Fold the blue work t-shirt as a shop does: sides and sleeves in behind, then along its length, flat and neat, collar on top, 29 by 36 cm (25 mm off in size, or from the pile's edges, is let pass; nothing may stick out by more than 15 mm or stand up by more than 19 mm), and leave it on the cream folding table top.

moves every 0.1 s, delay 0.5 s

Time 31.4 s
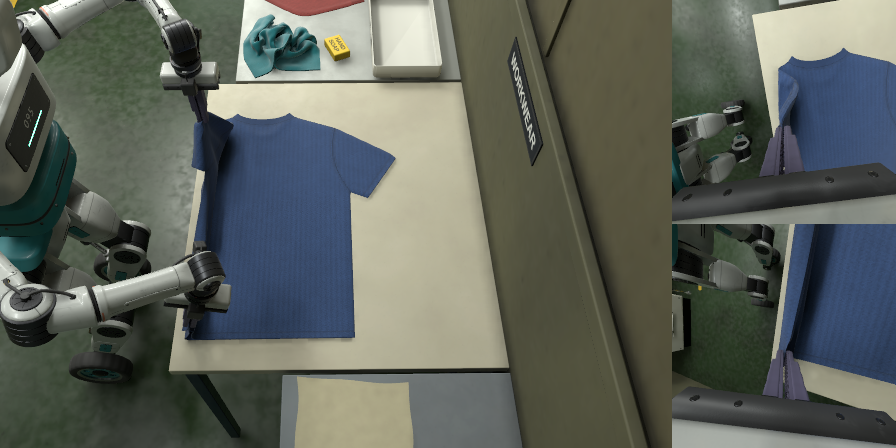C558 R414815379469595500595531501004e369733349 L412788507500600501600500501003e372730570

R501501500500500501500 L503503500
R502502500 L506506500
R502502500500500501500 L509508500
R502502500500500501500 L510509500
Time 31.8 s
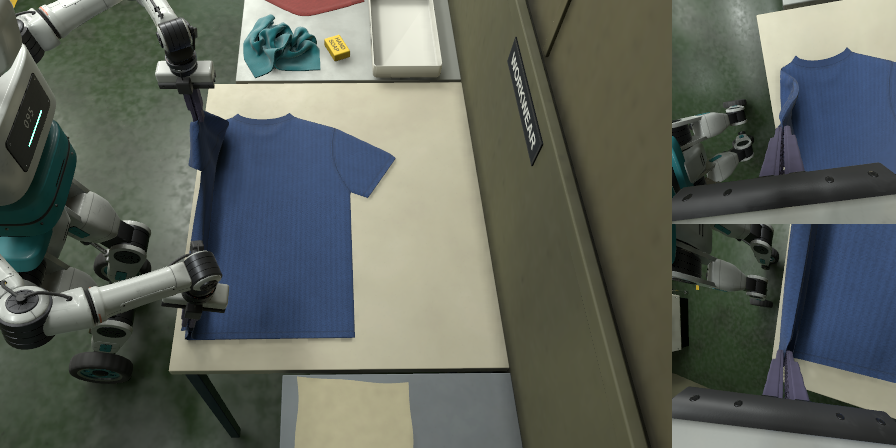C558 R414815379469595500595531501004e368733349 L410787507500600501600500501003e372730570

R503503500500500502500 L511511500
R503504500500500502500 L512512500
R503504500500500502500 L513512500
R503504500500500502500 L514512500
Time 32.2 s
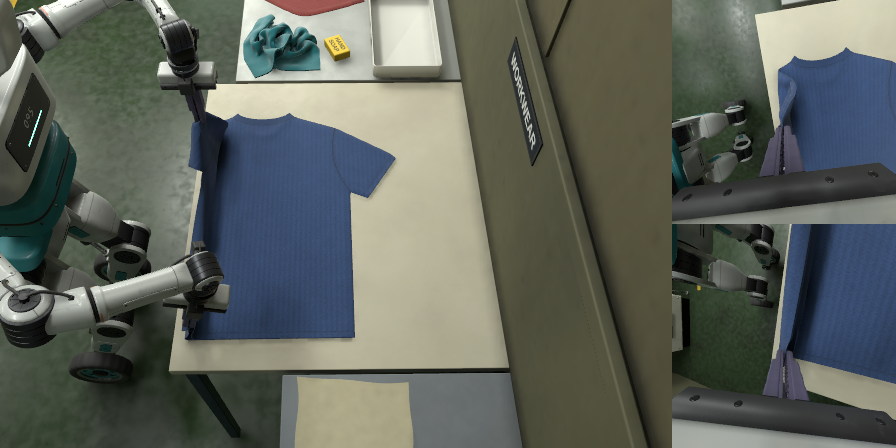C558 R414815379468595500595532501004e369733350 L412789507500600501600500501003e373731569

R504504500500500502500 L515513500
R504504500500500502500 L515514501
R503504500500500502500 L514515501
R503504500 L515515500
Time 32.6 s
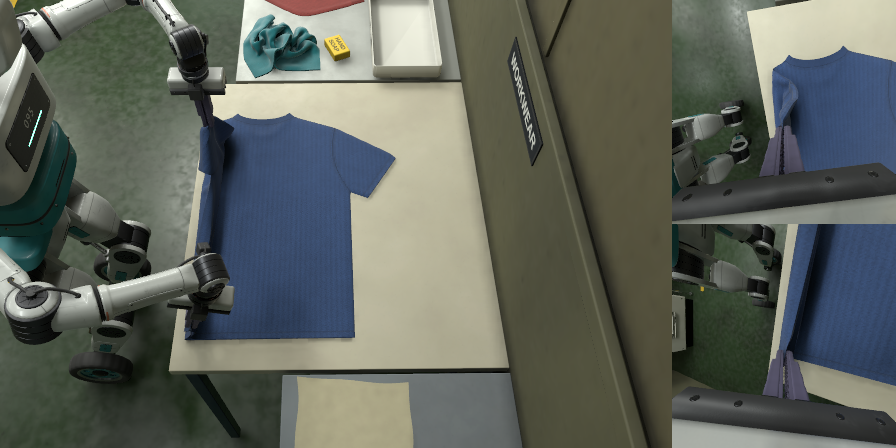C558 R415817379466594500594534501004e371735352 L417794507499600501600500501003e375734567

R503504500500500501500 L515515500
R504505500500500502500 L515515500
R504505500 L515514500
R503504500499500502500 L514514500
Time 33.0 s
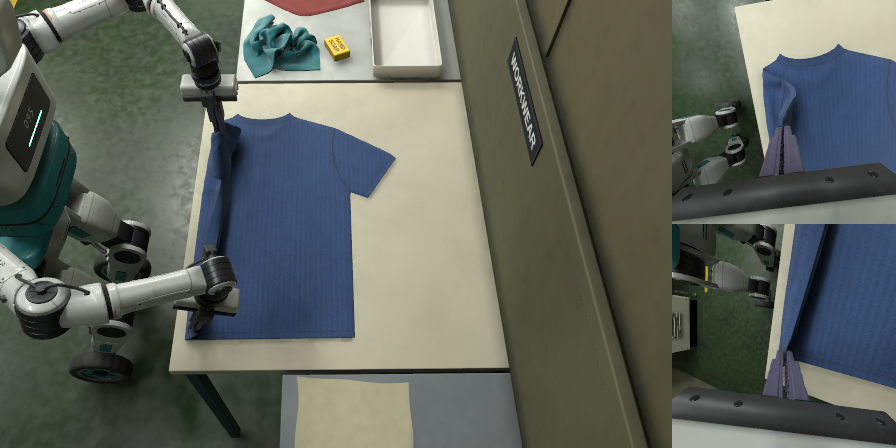C558 R417818379463593500593537501004e374736355 L423799507499600501600501501003e377737565

R503503500 L513513500
R502504500500500501500 L513513501e503502494
R502504500500500501500 L512512500
R502503500 L511510500
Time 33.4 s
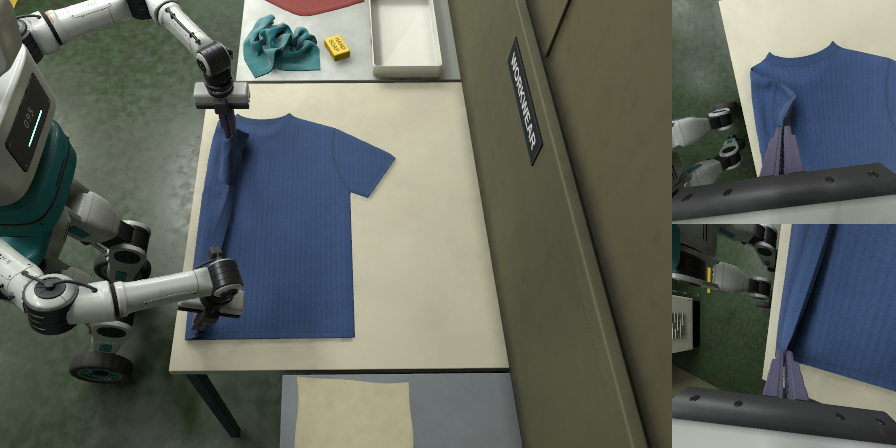C558 R419820379461592500592539501004e376738358 L430806507500600501600500501003e379740561

R502503500500500501500 L509509500
R502503500 L508508501
R501501500500500501500 L505505500
R500500500
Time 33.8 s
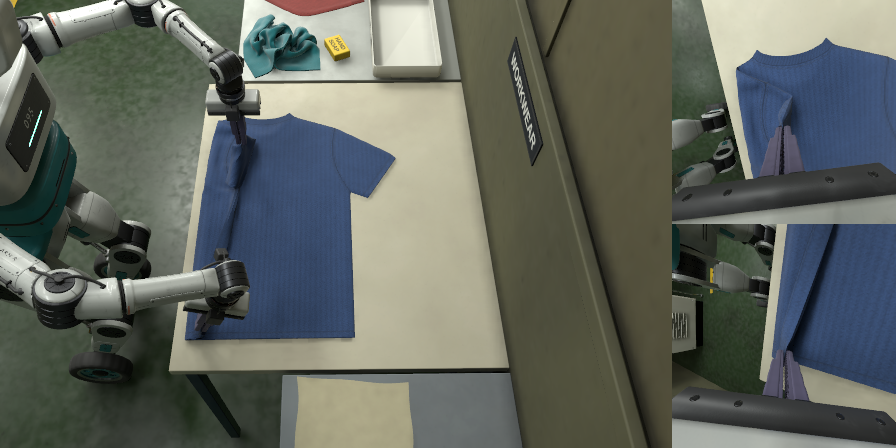C558 R420822380459591500591541500004e378740361 L436812507500600501600500501003e381741557

hold
hold
hold
R500501500500500497500e497493494 L502503500
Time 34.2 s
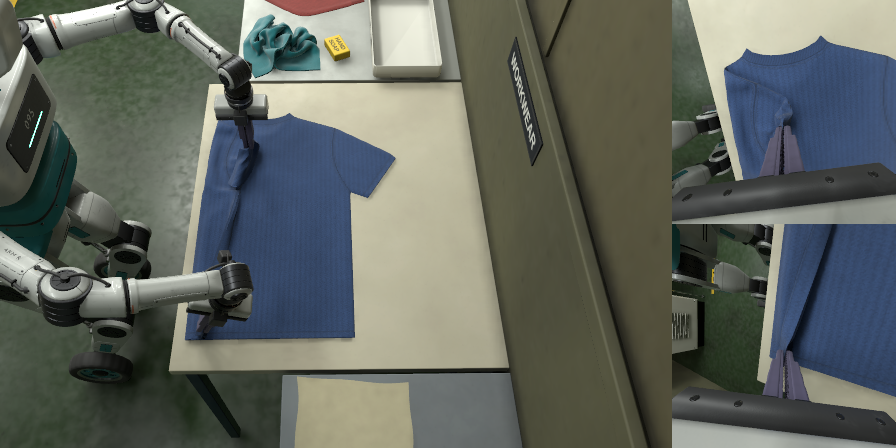C558 R421823380458591500591542500004e379741363 L440816507500600501600500501003e382743555

R501501500500500494500 L505505500
R501501500500500491500 L507508500
R501502499500500490500 L508509501
R501502500501500489500 L508509500
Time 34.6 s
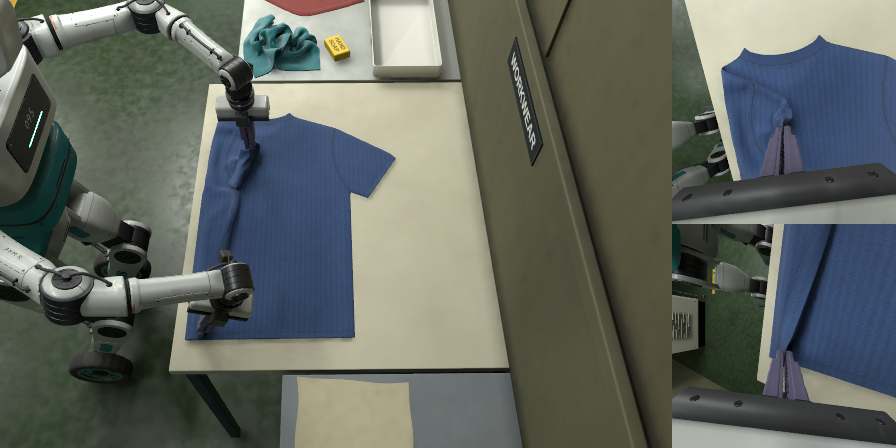C558 R421823380458591500591542500004e379741363 L440816507500600501600500501003e382743555

R502502500501500489500 L508509500
R501502500500500489500 L509509500
R501502500500500489500 L508509500
R501503500500500489500 L507508500
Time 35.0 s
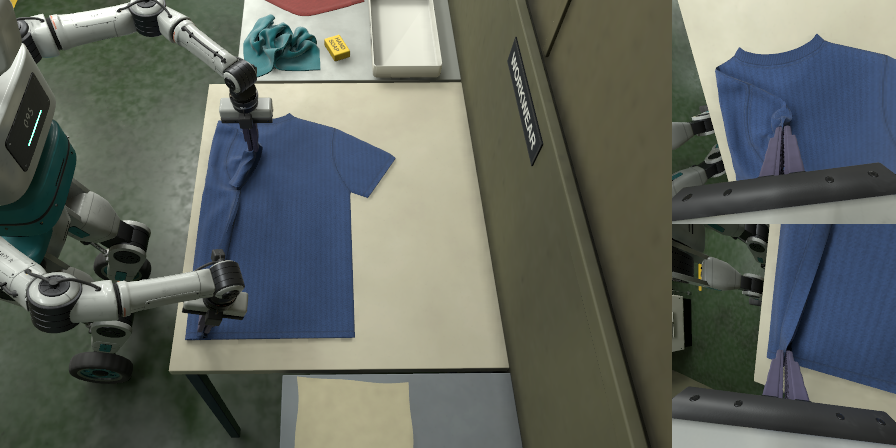C558 R421824379469595499595531500004e374737356 L442819507500600501600500501003e383744552

R501503500501500490500 L507507500500500499500
R501502500501500492500 L506506500
R501501500500500493500 L504505501
R500501500 L502503500
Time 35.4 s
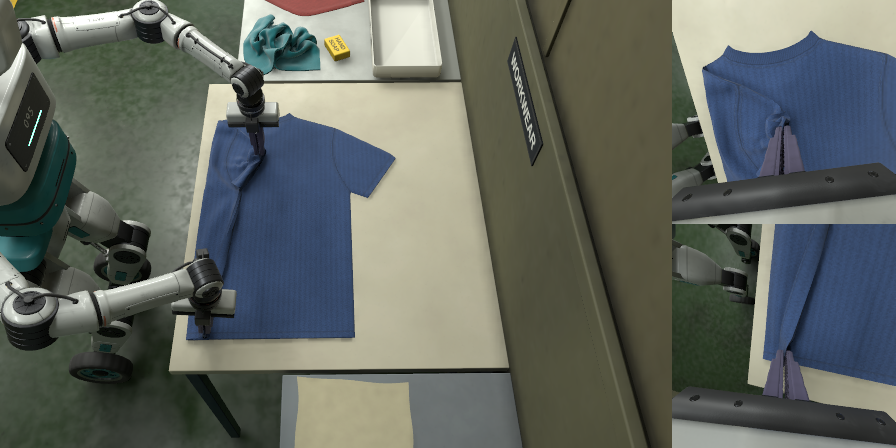C558 R421825379486599500599514501004e367735347 L446823507500600501600500501003e384746549

L501501500
hold
hold
R502500500500500500510 L502500500500500500510
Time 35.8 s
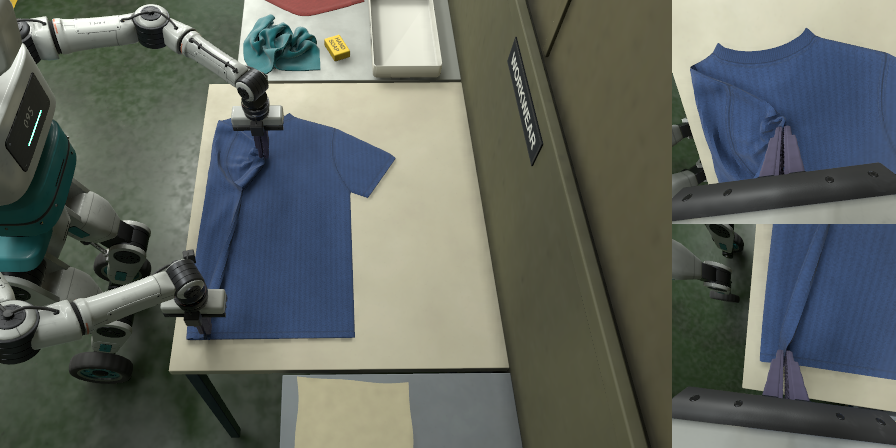C558 R422826379499600500600501501004e362735342 L448826507500600500600500501003e385748547

R504500500500500500507 L503500500500500500508
R504501500 L504501500
R504501500500500499509 L504501500500500500514
R504500500 L504501500
R504500500500500500512 L504500500500500500512
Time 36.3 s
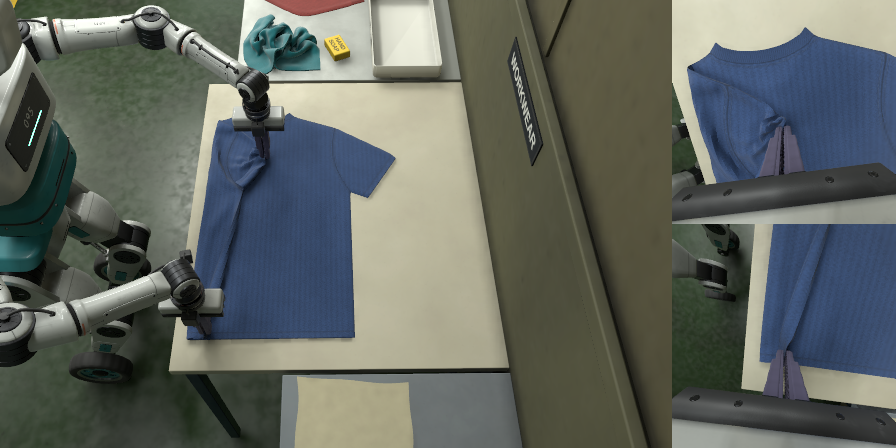C558 R422826379500600500600500501004e361735342 L449826507500600501600500501003e385748546

R504500501 L505500500
R504500501500500500509 L504501500500500500509
R504500500 L504501500
R504500500500500500506 L504500500500500500506
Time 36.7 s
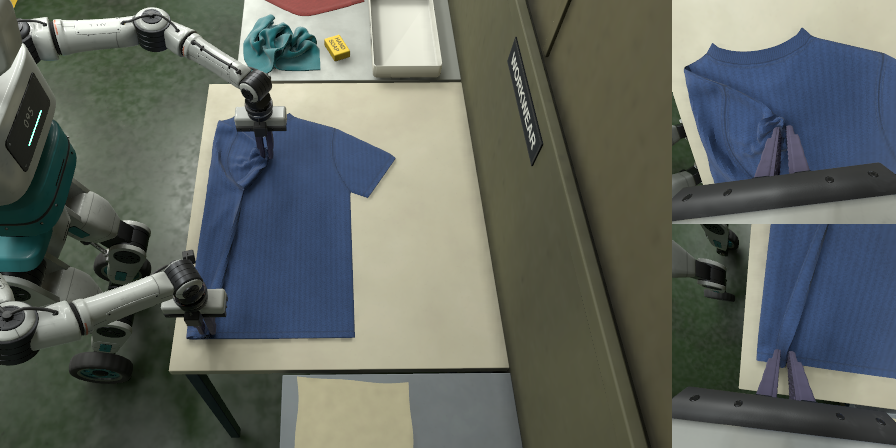C558 R423826379500600500600500501011e362735343 L450826507500600500600500501011e386748544

R504501500 L504500500
R504501500500500500505 L504501500500500500506
R504500500 L505501500
R503500500 L504500500
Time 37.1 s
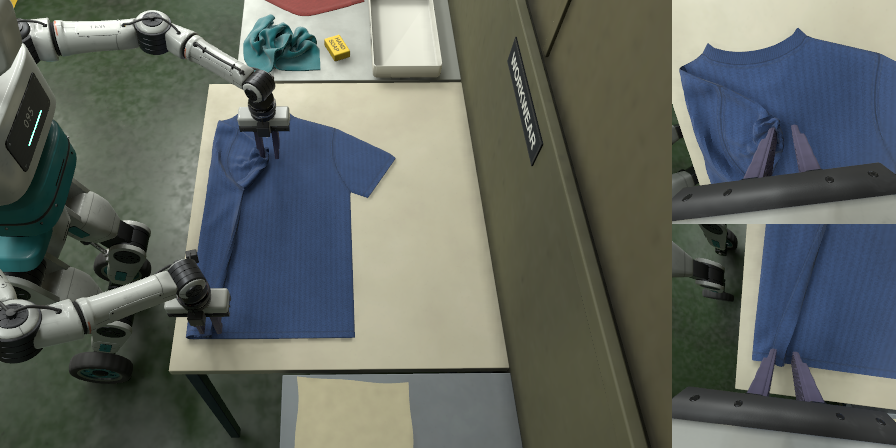C558 R425826380500600500600500501029e364735344 L452826507500600500600500501028e386749542

L502500500
R501500500
hold
hold
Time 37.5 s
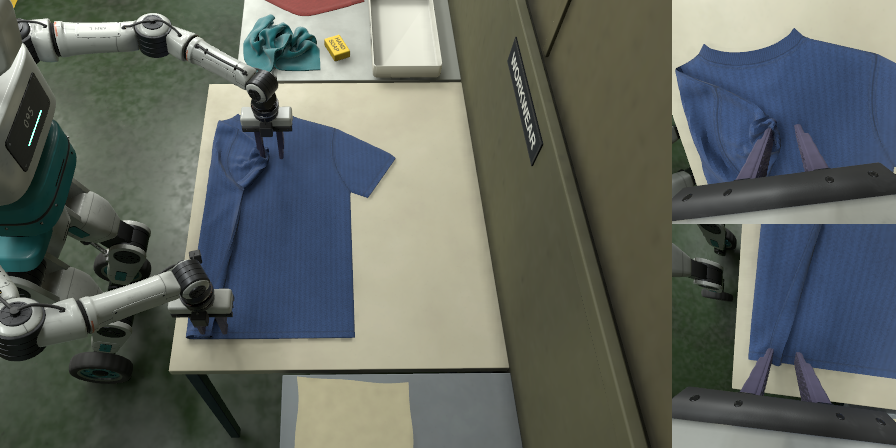C558 R427826380500600500600500501040e364736345 L454826507500600500600500501040e387749540

hold
hold
hold
R500501500 L502500500500500499500
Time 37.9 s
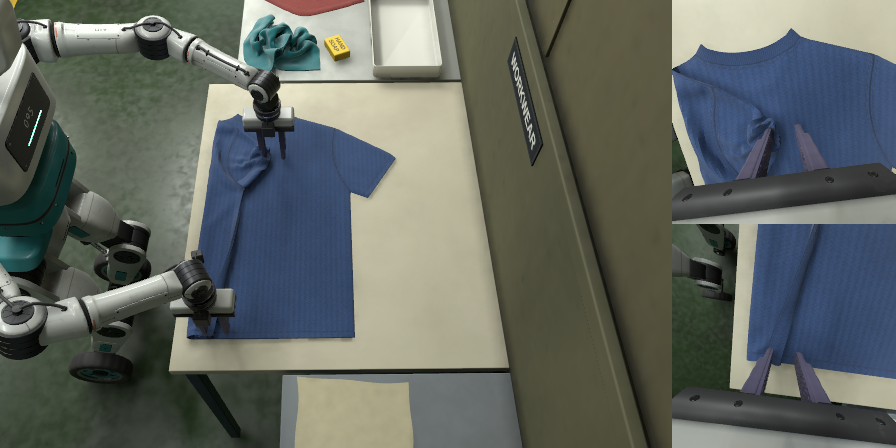C558 R428826380500600500600500501040e365736345 L455827507500600500600500501040e387749538

R501501500 L503500500500500498500
R502501500 L503501500500500497500
R502501500 L504501501500500497500
R503502500 L505501501500500497500
R503502500 L505500500500500497500
R503501500 L505500500500500497500
R504501500 L506500501500500496500
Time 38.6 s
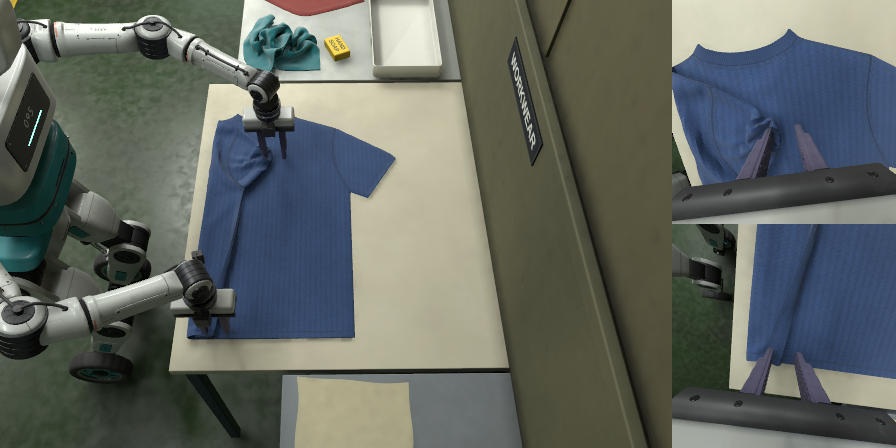C558 R428827380500600500600500501040e365736346 L456827508503600500600497501040e387749539

R505501500 L506500501500500496500
R505500500 L506500500500500497500
R506500500 L506500500500500497500
R506501500 L506500500500500497500
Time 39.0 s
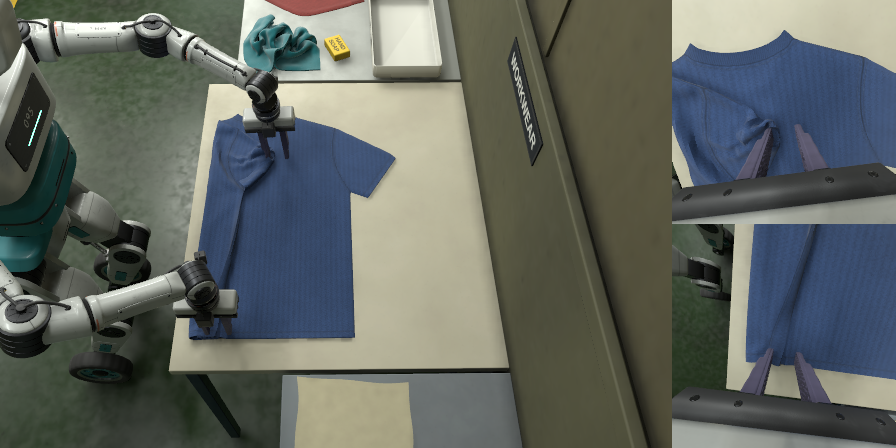C558 R429827380500600500600500501040e366736346 L458827508507600500600493501040e386749541

R506501501 L506500500500500497500
R506500500 L506500500500500497500
R506500500 L505500500501500497500
R507500500 L505499500501500497500
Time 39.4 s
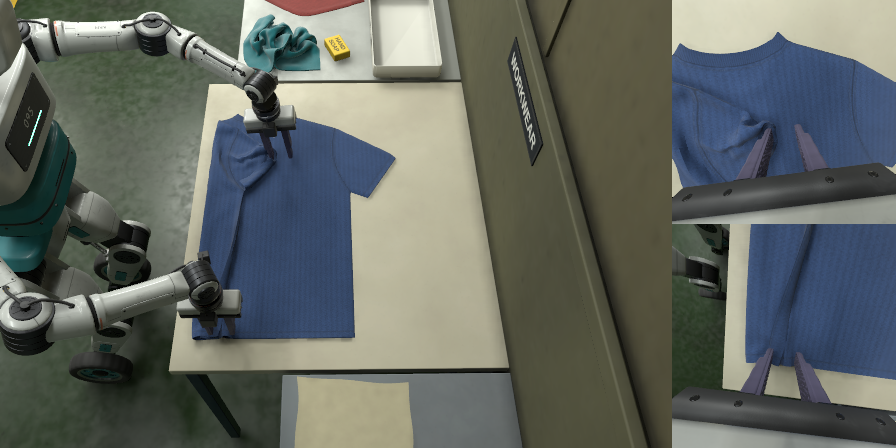C558 R432827379500600500600500501040e368737348 L461827508512599500599488501040e386749542

R506501500 L505499500500500497500
R506501500 L505499500
R505500500 L504500500500500498500
R505500500 L503499500
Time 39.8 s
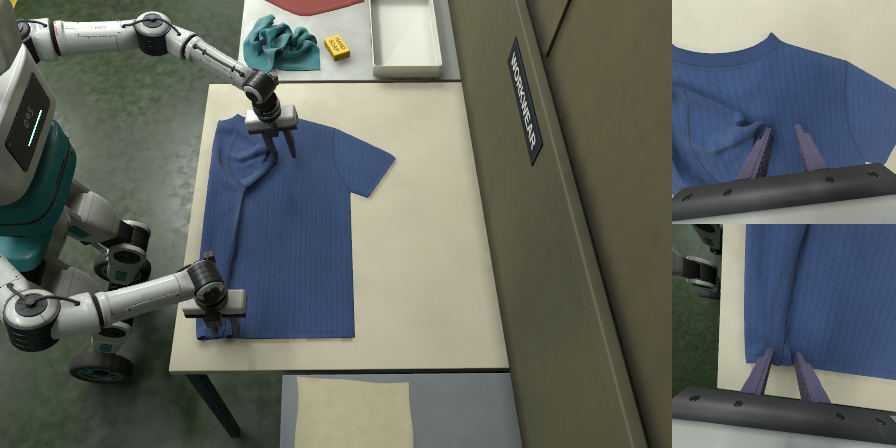C558 R434828380500600500600500501040e369737350 L463827508517599501599483501040e386749542

hold
L501500500
hold
hold
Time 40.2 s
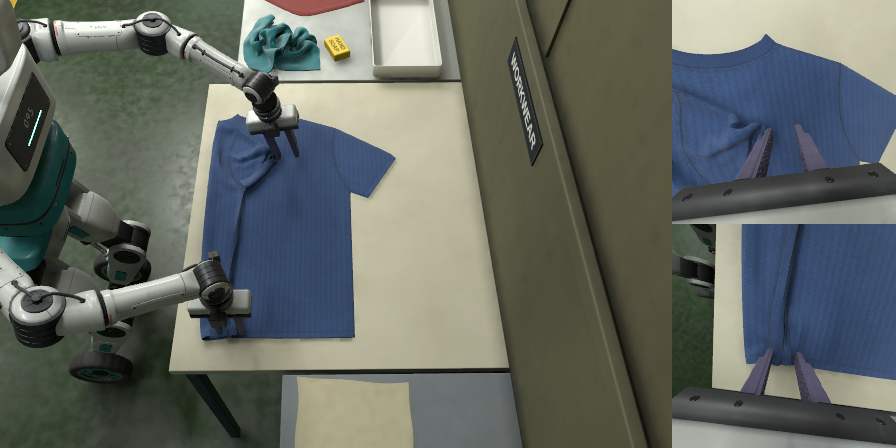C558 R437828380500600500600500501040e371738351 L465826508520598501598480501040e386749542

hold
R499500499 L500499500
R498500499
R497500500 L500498500
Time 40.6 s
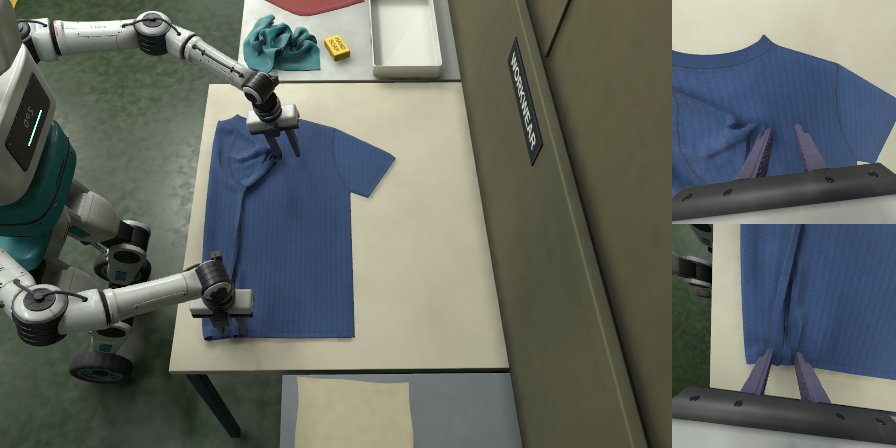C558 R437828380500600500600500501040e371738352 L465826508521598501598479501040e386749542

R496501500 L499497500500500501500
R496501500 L499495500
R495500499 L498494500500500501500
R495500500 L498494500500500501500
R495500500 L498493500500500501500
R495501500 L497492500500500502500
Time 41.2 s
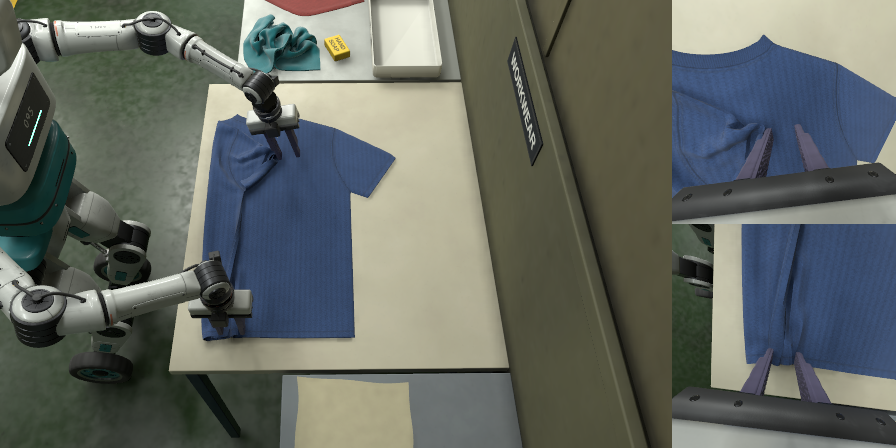C558 R436828380500600500600500501040e370738351 L465826508520598501598480501040e386749542

R494501500 L496491501
R494500500 L496489499500500503500
R494500500 L495488498500500505500
R494500500 L493487495500500506500e502491491
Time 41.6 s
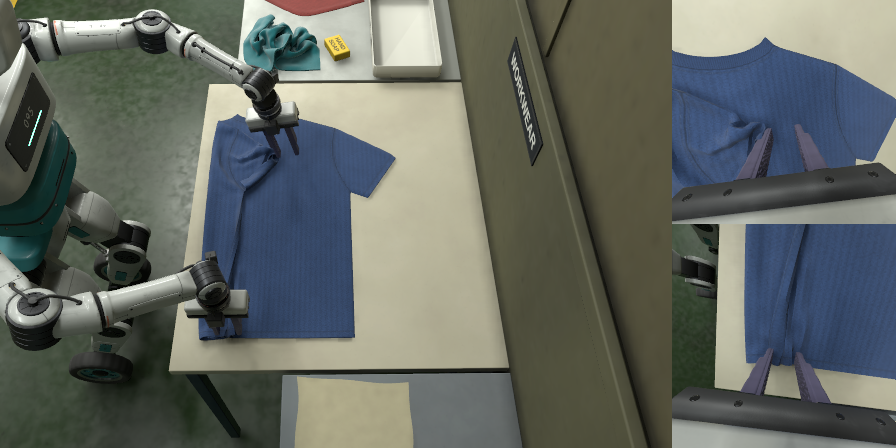C558 R434828380500600500600500501040e369737349 L465823508519598501598481501040e386748543

R495500500 L491486494500500506500e502489492
R495500500e498497498 L490485493500500505500
R495500499e498496498 L489485493500500505500
R496500500 L489485492500500505500
